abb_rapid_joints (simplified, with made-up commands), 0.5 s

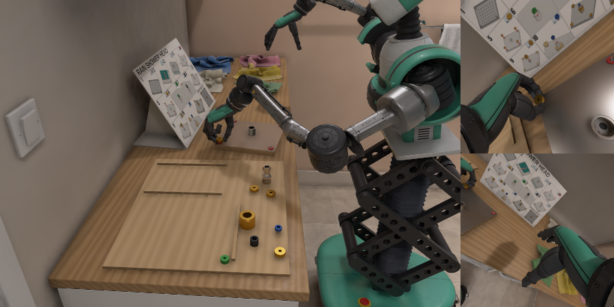R joints 75 99 -35 131 -88 80 -143, 399 -327 239, 0 0 -100, 100 0 0, 96, tips 15 -12 123, 21 106 124, 4 106 125, -13 107 122, -28 104 102. L joints 71 26 -61 92 38 -79 45, 605 43 37, 0 0 -100, -99 17 0, 16, tips 17 -33 123, 24 -64 125, 6 -64 124, -10 -40 63, -21 -39 57. Torso joints 212. Base. Camera 446 1185 625, 10 -87 -49, -100 -10 -3
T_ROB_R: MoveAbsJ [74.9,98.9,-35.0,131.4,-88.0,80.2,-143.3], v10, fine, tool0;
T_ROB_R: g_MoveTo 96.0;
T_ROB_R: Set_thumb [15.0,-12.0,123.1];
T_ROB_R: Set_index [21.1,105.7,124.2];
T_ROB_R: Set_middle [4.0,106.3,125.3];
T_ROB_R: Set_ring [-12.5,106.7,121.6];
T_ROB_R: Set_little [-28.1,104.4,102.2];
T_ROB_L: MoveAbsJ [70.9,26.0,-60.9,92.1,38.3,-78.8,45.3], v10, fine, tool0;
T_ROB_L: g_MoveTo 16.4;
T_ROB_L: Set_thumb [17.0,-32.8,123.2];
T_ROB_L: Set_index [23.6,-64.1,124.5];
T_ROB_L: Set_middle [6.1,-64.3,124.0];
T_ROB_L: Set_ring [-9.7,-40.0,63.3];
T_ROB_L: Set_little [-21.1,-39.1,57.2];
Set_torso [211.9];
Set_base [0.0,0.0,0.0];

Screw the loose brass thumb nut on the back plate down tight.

T_ROB_R: MoveAbsJ [74.8,98.8,-35.0,131.4,-88.1,80.2,-143.4], v10, fine, tool0;
T_ROB_L: MoveAbsJ [74.5,24.5,-56.2,71.0,82.3,-72.2,-36.9], v200, fine, tool0;
T_ROB_L: g_MoveTo 0.7;
T_ROB_L: Set_thumb [16.7,-42.8,120.3];
T_ROB_L: Set_index [23.4,-58.3,123.3];
T_ROB_L: Set_middle [6.2,-59.3,122.4];
T_ROB_L: Set_ring [-9.7,-40.0,60.3];
T_ROB_L: Set_little [-20.6,-40.1,54.2];
